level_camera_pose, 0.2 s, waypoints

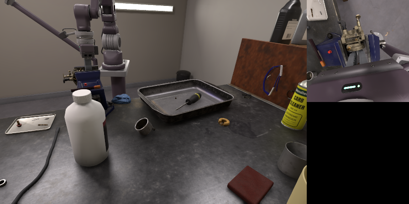R -272 257 710, -2 100 -5, -43 4 90, 11. Camera 1256, 2 46 89, 100 -3 0
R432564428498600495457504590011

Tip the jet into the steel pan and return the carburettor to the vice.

R432564428498600495457504590000
